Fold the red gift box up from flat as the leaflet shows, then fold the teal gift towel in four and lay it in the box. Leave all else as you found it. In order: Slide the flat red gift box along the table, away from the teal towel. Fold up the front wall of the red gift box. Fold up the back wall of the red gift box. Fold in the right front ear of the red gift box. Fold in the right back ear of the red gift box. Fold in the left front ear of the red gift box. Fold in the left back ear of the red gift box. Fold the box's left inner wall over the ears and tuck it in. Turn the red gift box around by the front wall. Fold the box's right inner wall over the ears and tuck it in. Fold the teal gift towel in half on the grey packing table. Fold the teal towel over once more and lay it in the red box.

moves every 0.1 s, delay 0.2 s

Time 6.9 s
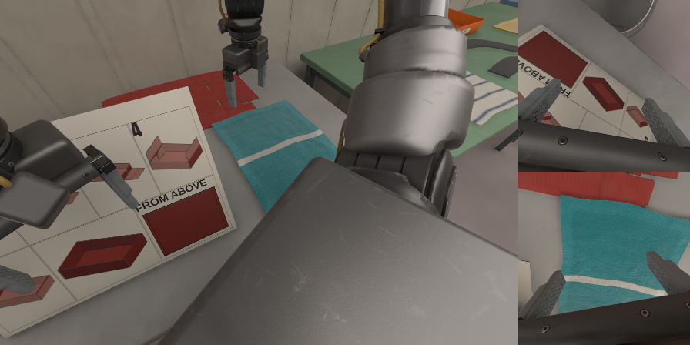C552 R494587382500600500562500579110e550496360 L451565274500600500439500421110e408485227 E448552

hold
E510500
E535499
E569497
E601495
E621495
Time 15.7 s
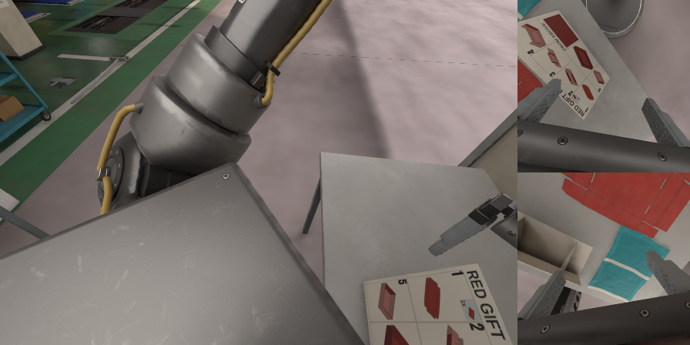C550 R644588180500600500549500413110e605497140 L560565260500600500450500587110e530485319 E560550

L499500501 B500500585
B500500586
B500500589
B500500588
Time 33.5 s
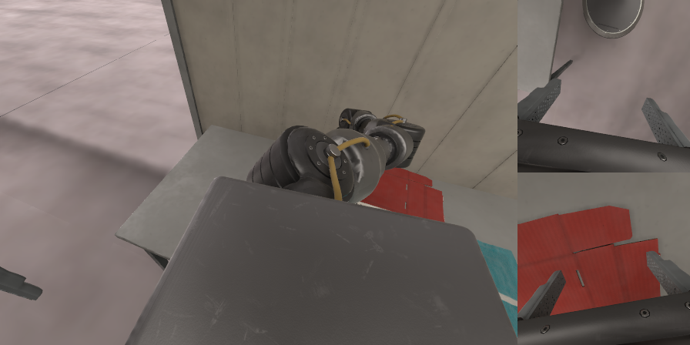C548 R580684404500600500413500549110e582587350 L437566251500600500474500403110e417486191 E425548

R521487493500517500500
R520488493500518500500
R521488494500518500500
R521488494500517500500e508489496
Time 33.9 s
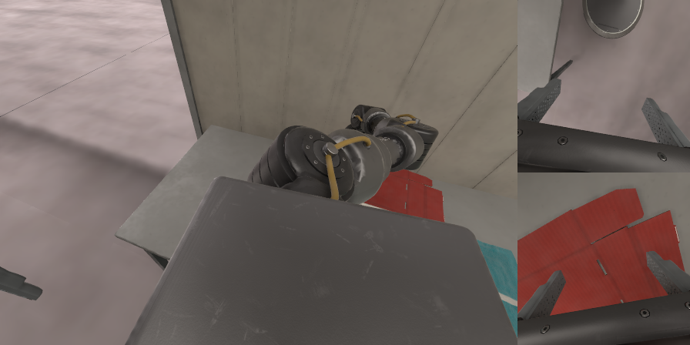C548 R589679402500600500428500570110e586585346 L437566251500600500474500403110e417486191 E425548

R521488494500517500500e508487497
R521489494500518500500e507487497
R521494494500518500500e504491498
R521499494500519500500
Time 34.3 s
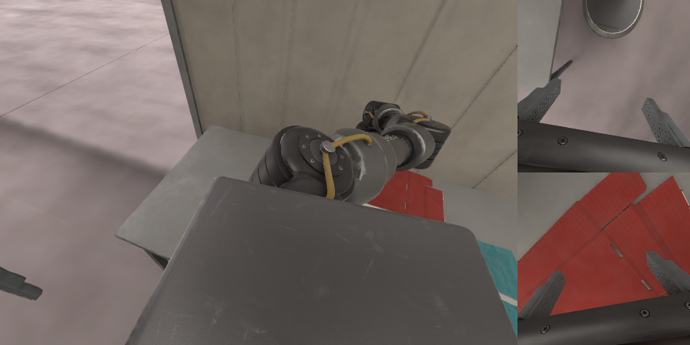C548 R597674399500600500446500584110e589580344 L437566251500600500474500403110e417486191 E425548

R522502493500519500500
R521503494500519500500
R521504494500519500500
R521503494500519500500
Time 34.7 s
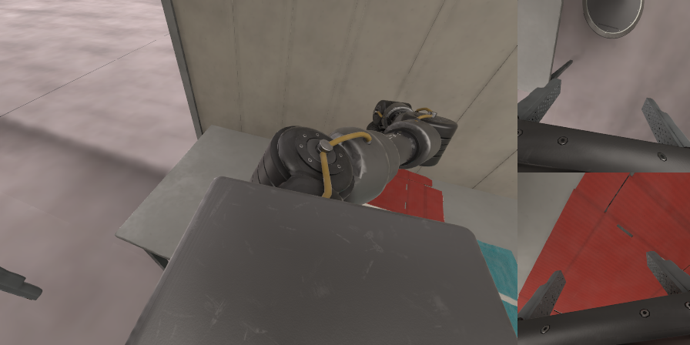C548 R604673397500600500466500594110e590580344 L437566251500600500474500403110e417486191 E425548

R521503494500519500500
R521503494500519500500
R521504494500519500500
R521504494500519500500
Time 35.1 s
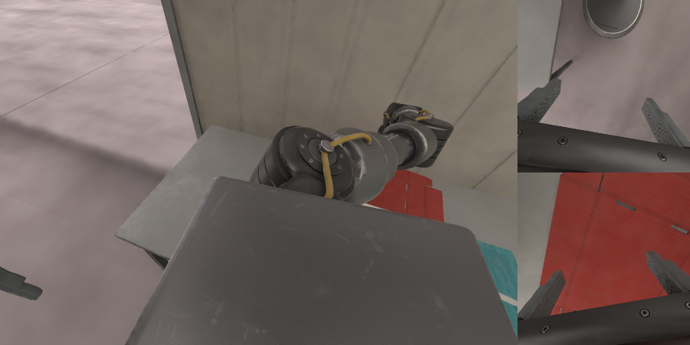C548 R613675395500600500494500600110e588581346 L437566251500600500474500403110e417486191 E425548

R520504494500519500500e482504521
R519503495500517499500e483503520
R514500497500512499500e489501512
hold
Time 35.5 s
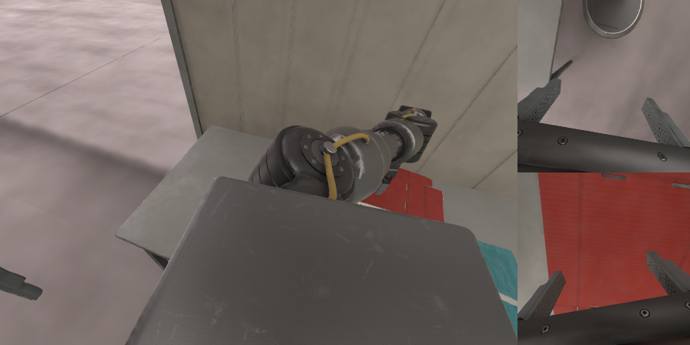C548 R620676392499600500519500598110e582583353 L437566251500600500474500403110e417486191 E425548

hold
hold
B498500500
B491500500
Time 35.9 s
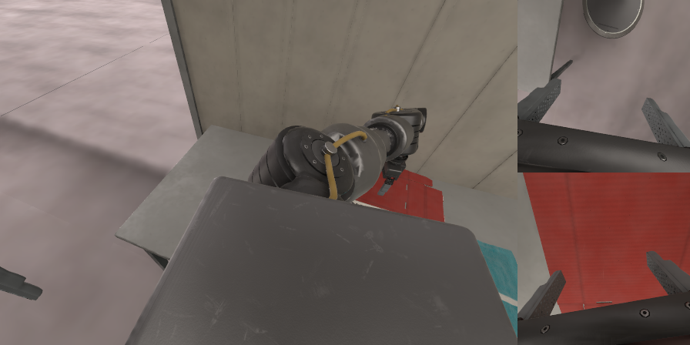C548 R623676392500600500527500596110e581583354 L437566251500600500474500403110e417486191 E425548

B480500500
R502501499 B468500500
B456500500
B447500499
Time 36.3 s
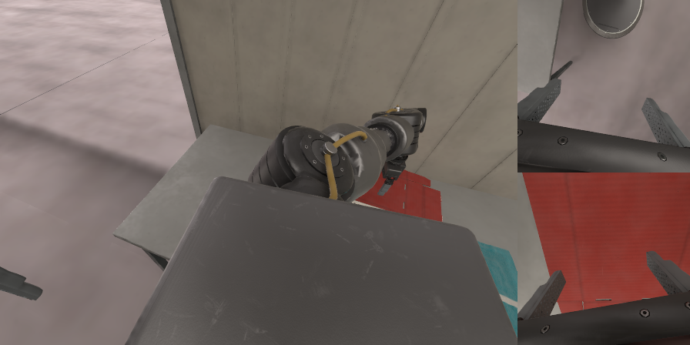C548 R624676392501600500527500596110e585583353 L438567250501600500474500403110e421486190 E425548

B440500499
B435500500
B432500500
B431500500
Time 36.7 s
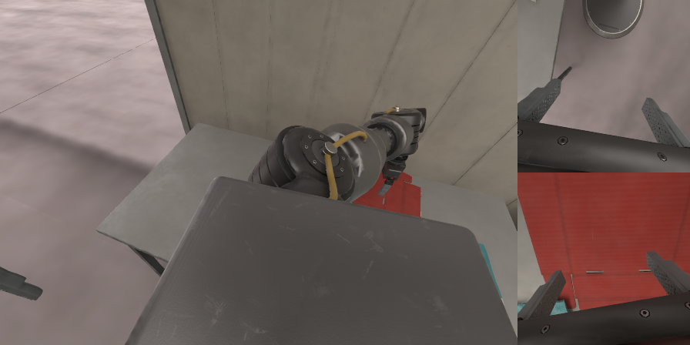C548 R623677392500600500527500596110e584583353 L437566251500600500474500403110e420486190 E425548

B432500499
B436500500
B444500500
B453500500
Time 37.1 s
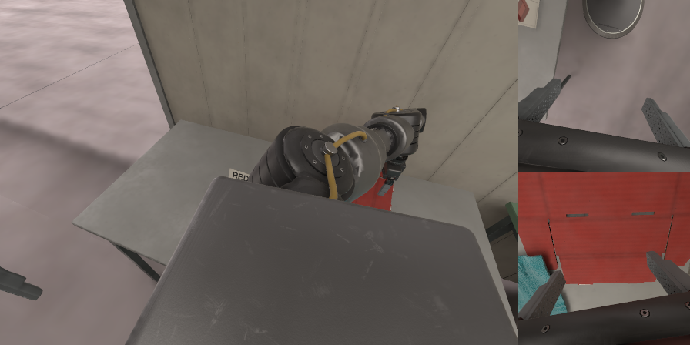C548 R623677392500600500527500596110e583583353 L437566251500600500474500403110e419486190 E425548

B462500500
B474500500
B487500500
hold
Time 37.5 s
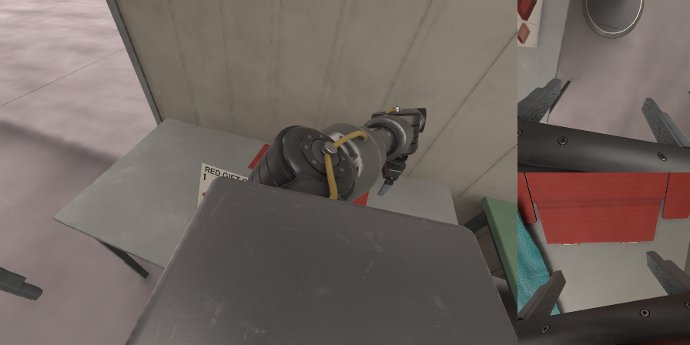C548 R623677392500600500527500596110e581583354 L437566251500600500474500403110e417486191 E425548

hold
hold
hold
hold
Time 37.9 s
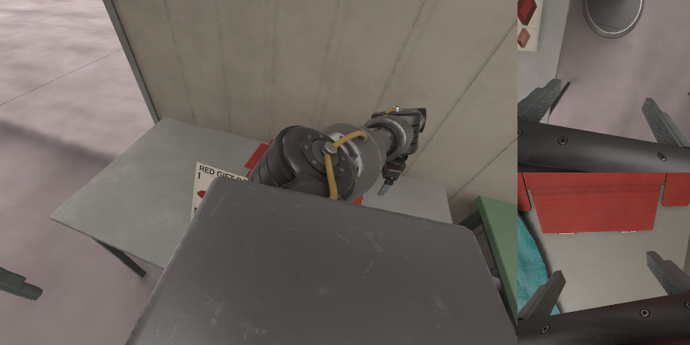C548 R623676392500600500527500596110e581583354 L438567251500600500474500403110e417486191 E425548

hold
hold
hold
hold
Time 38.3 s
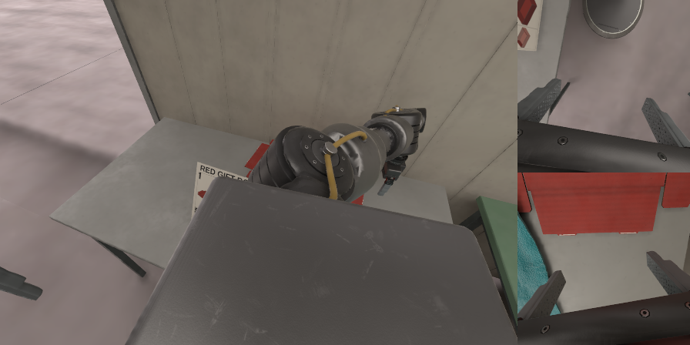C548 R623677392500600500527500596110e580583354 L437566251500600500474500403110e416486191 E425548

hold
hold
R501503500 L501502499
R500510500e500510500 L500510500e500509500
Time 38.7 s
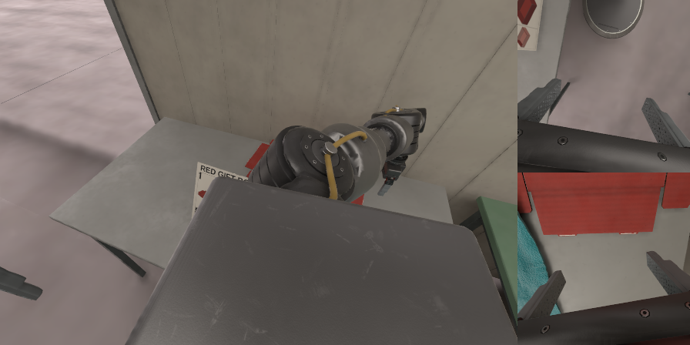C548 R623676392500600500527500596110e581583354 L438567251500600500474500403110e417486191 E425548

R499518500e500519500 L499519500e500519500
R499525500e501525500 L499526500e500526500
R501525500e499526501 L500525500e499526500
R501522500e501523500 L501522500e501523499
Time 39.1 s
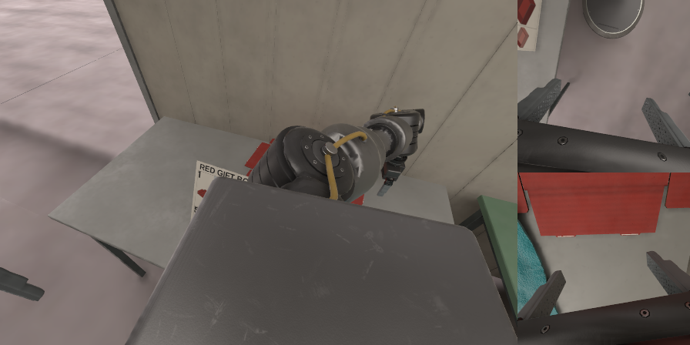C548 R623677392500600500527500596110e580585354 L437567251500600500474500403110e416488191 E425548

R501515500e502516499 L501515499e502517499
Re501507499 L500506499
hold
hold
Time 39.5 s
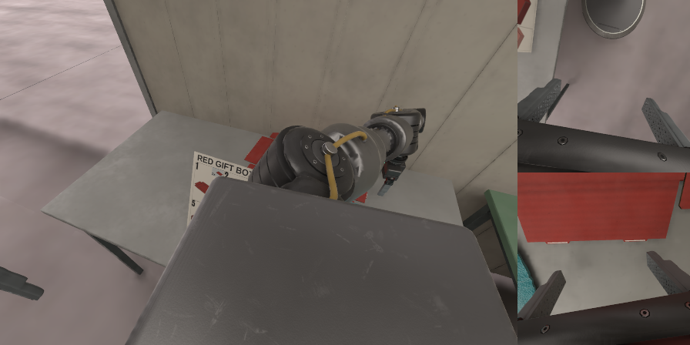C548 R623676392500600500527500596110e581583354 L438566250500600500474500403110e417486191 E425548

hold
hold
hold
Re503498497
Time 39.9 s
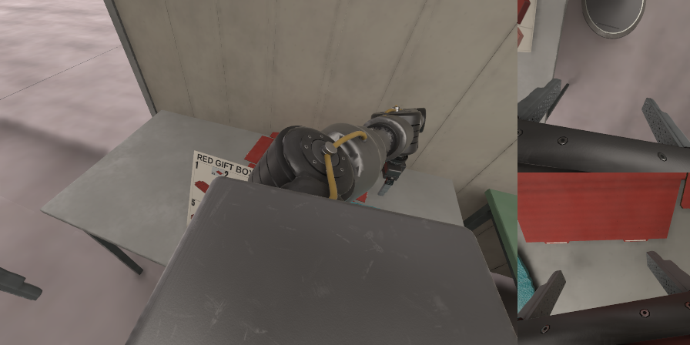C548 R623677392500600500527500596110e581583354 L437566250500600500474500403110e417486191 E425548

Re507496495
hold
R500502499500499500500e505498495
R500507498500497500500e500503498
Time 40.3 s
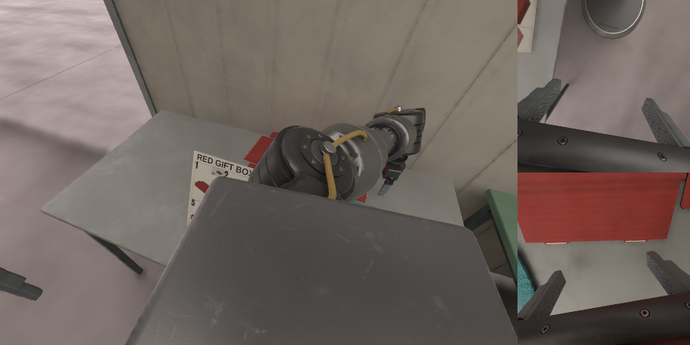C548 R623676392500600500527500596110e582582353 L437566250500600500474500403110e417486191 E425548

R501511497500495500500
R501512497500494500500
R501510497
R499507497
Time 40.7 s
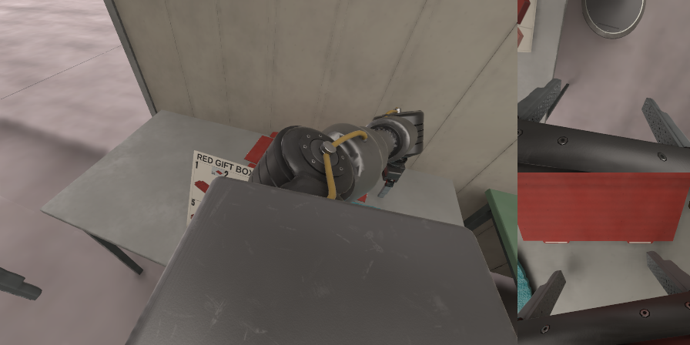C548 R623680391500600500521500598110e581584353 L437566250500600500474500403110e417486191 E425548

R499504498
R500503499
R501502500
hold
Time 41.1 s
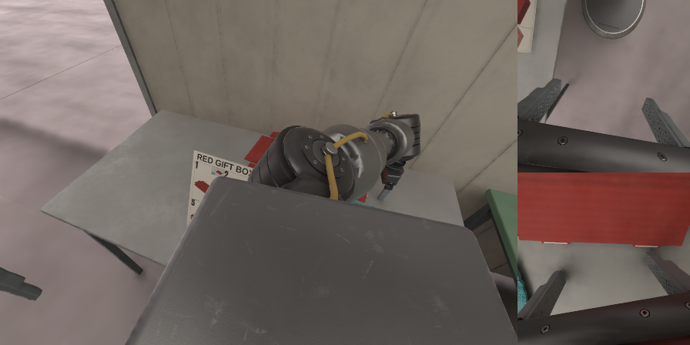C548 R623682390500600500520500598110e581585352 L437566250500600500474500403110e417486191 E425548

hold
hold
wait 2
R500501500 B501500500
B502500500
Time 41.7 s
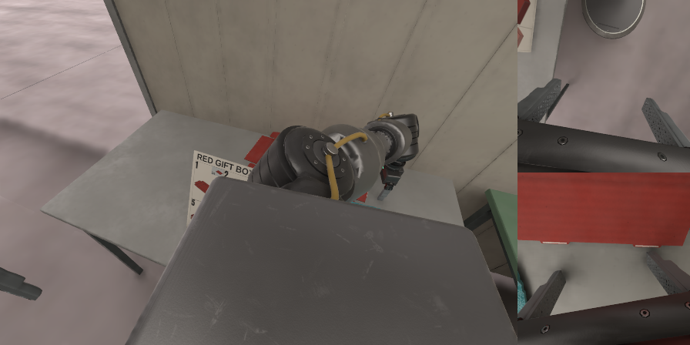C548 R623682390500600500520500598110e580586353 L437566250500600500474500403110e417486191 E425548

B503500500
B504500500
R499501501501500500500 B506500500
B507500500
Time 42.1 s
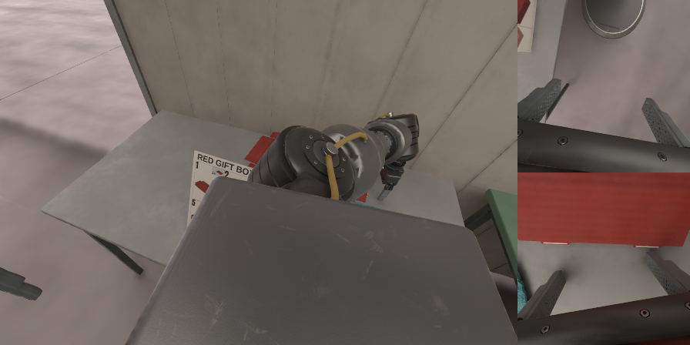C548 R624682390500600500520500598110e580586353 L437566251500600500474500403110e416486191 E425548

B507500500
R498501501 B508500500
B509500500
B510500500
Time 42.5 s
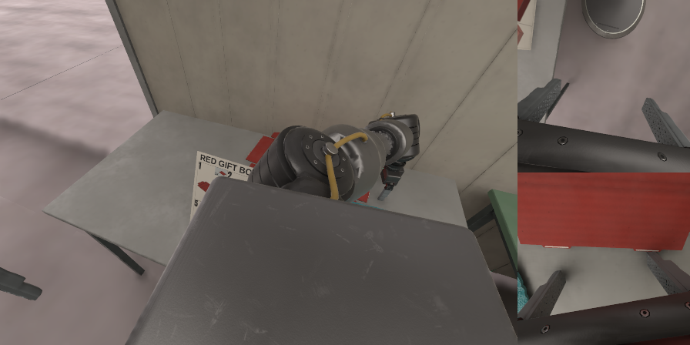C548 R624682390501600500520500598110e580585353 L437566251500600500474500403110e416486191 E425548

B510500500
B510500500
B510500500
B511500500
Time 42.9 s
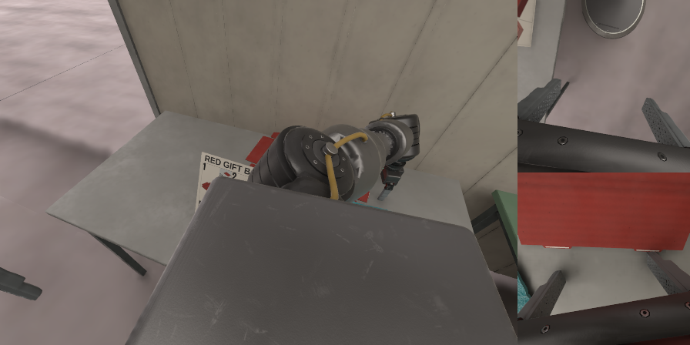C548 R624682390500600500520500598110e580585353 L437566251500600500474500403110e416486191 E425548

B511500500
B511500500
B511500500
B512500500
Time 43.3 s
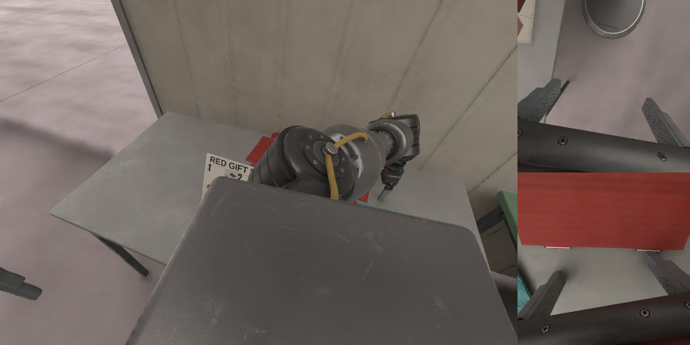C548 R624682390500600500520500598110e580585353 L437566251500600500474500403110e416486191 E425548

B511500500
B510500500
B510500500
B510500500
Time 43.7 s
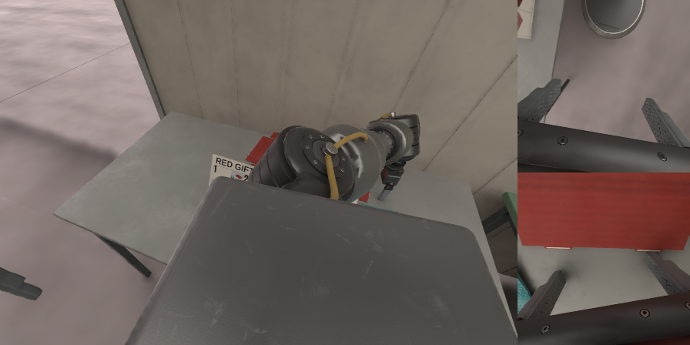C548 R624682390500600500520500598110e581585352 L437566251500600500474500403110e417486191 E425548

B509500500
B508500500
B507500500
B506500500
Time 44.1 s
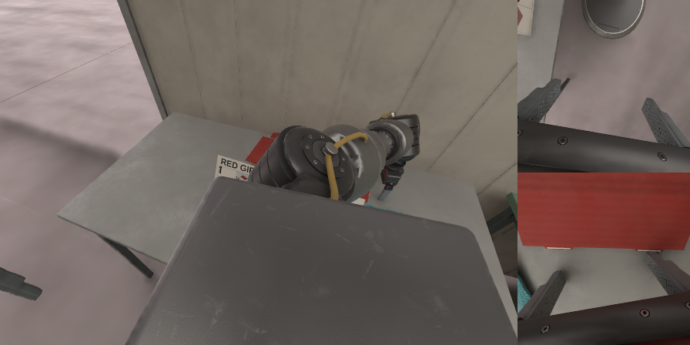C548 R624682390500600500520500598110e581585352 L437566251500600500474500403110e417486191 E425548

B505500500
B505500500
B504500500
hold
